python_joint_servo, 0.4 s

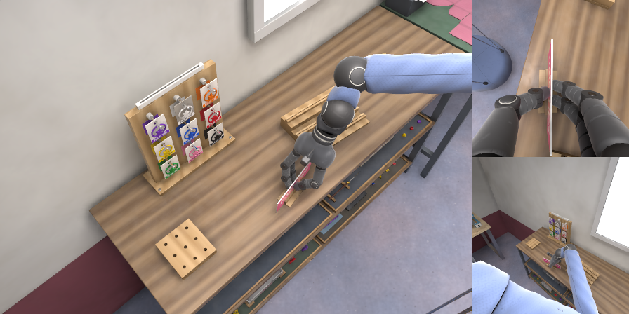R joints 18 48 -37 109 -69 -28 118, 597 -232 51, 14 37 -92, 99 -4 14, 0, tips 0 -11 176, 15 9 178, -15 9 178. Torso joints 912. Base. Camera 340 300 1069, 37 -41 -83, -79 -61 -5
arm.servo_j([0.308, 0.841, -0.650, 1.908, -1.209, -0.488, 2.052])
arm.gripper.move(0.000)
arm.move_thumb(0.000, -0.011, 0.176)
arm.move_index(0.015, 0.009, 0.178)
arm.move_middle(-0.015, 0.009, 0.178)
torso.move(0.912)
base.move(0.000, 0.000, 0.000)

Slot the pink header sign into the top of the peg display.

arm.servo_j([0.333, 0.851, -0.644, 1.943, -1.253, -0.479, 2.107])
arm.move_thumb(0.000, 0.012, 0.164)
arm.move_index(0.015, -0.010, 0.169)
arm.move_middle(-0.015, -0.008, 0.170)
